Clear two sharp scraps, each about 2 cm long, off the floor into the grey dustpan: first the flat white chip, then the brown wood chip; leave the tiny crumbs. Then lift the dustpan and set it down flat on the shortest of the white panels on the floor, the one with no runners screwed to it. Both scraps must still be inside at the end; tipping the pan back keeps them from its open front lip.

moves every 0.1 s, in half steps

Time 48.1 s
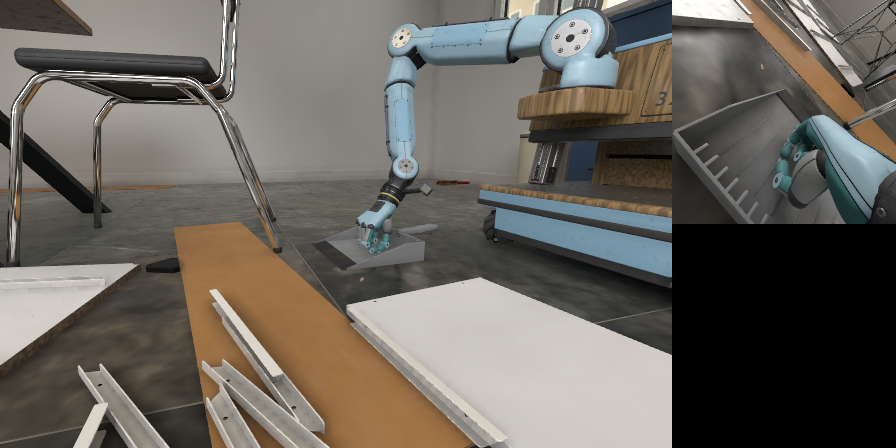C512 R528566470500600500421500438000t518535607i519554607m507544568r490541561l479540555e555427526

Rt500496500i499506500m500500502r500500502l500500502
Rt500493500i499509500m500499504
Rt500495500m500499505r500499503
Rt500498500m500500502r500500502l500500502
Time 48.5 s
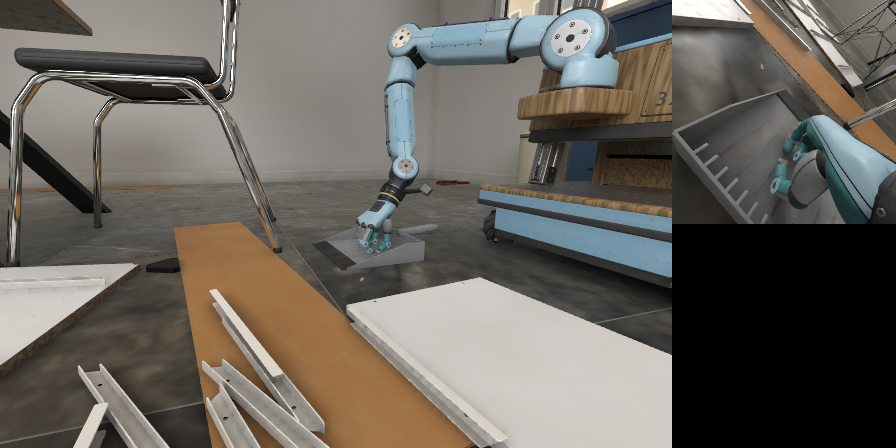C512 R527566470500600500421500438009t518529607i518562607m507543571r490540563l478540557e555426526

Ri499502501m500500503r500500502
Rr500500502
Rl500499501
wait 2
R500494500l501500500
R502482499e490478485
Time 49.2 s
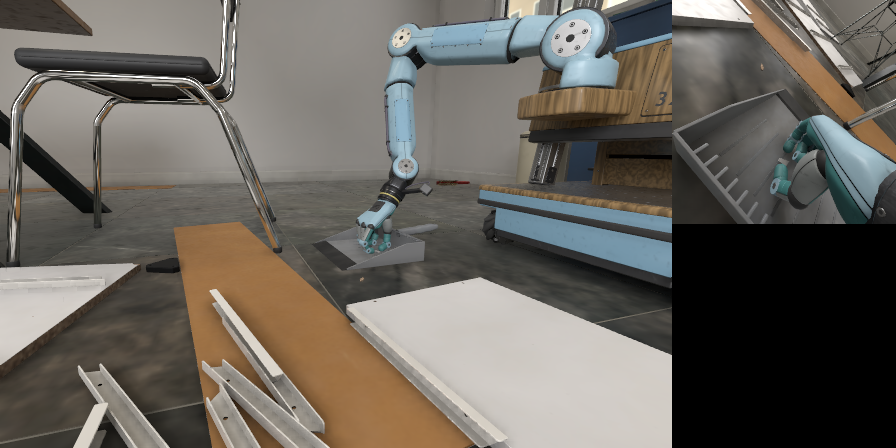C512 R528566470500600500421500438009t518529607i517564608m507543574r490540566l478539559e555426526

R503464501e483454472
R503446501e480434463
R503440501e482430464
R500440500e486432469
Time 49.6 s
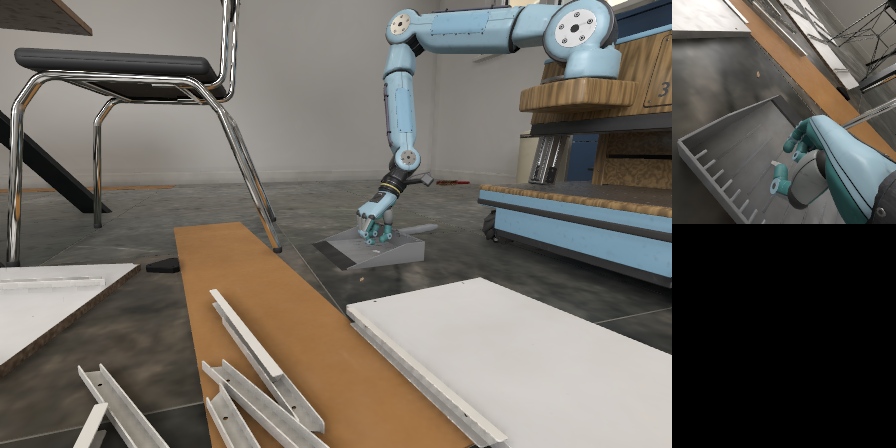C512 R528559470500600500421500438009t518529607i517564608m507543574r490540566l479539559e552417521

R500446500e488440473
R500446500e488442475
R499444498e487438471
R498446501e486440469
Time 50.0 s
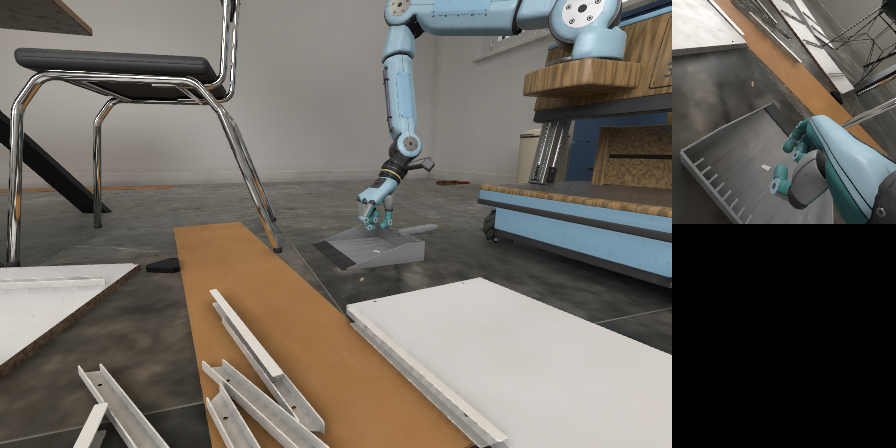C512 R528550470500600500421500438009t518529607i517564608m507543574r490540566l479539559e550407516

R497458499e483454466
Re485474471
R499490498
hold
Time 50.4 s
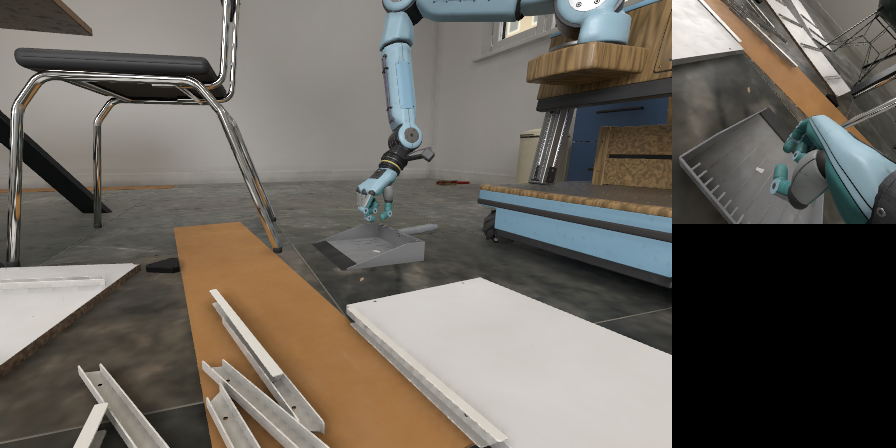C512 R528545470500600500421500438009t518529607i517564608m507543574r490540566l479539559e548401512

hold
R496494482500512500500
R490494463500522500500
R484494435500536500500
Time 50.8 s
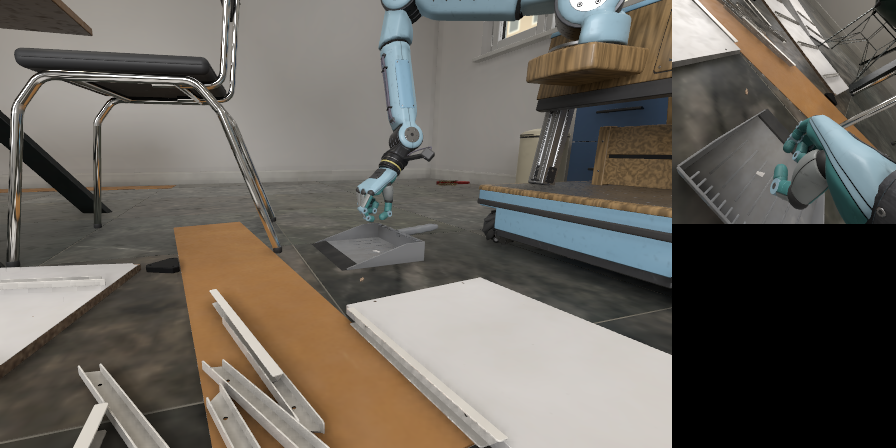C512 R527545467500600499418500443009t518529607i517564608m507543574r490540566l479539559e546400508

R479494416501546502500
R476494398503558501500
R475492388503564501500
R473492384502568499500
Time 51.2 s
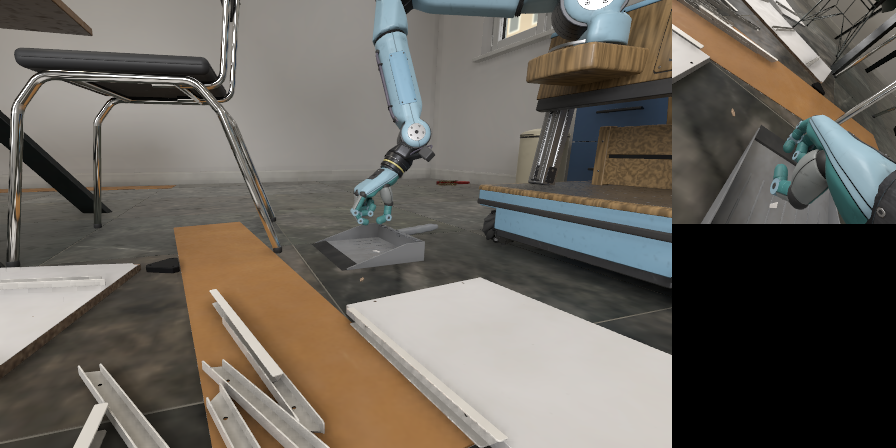C512 R522544452500600499405500470009t518529607i517564608m507543574r490540566l479539559e537402489

R473492382502570499500e463512356
R476496390502570499500e471514368
R480500401503566501500e479520382
R483506416503560501500
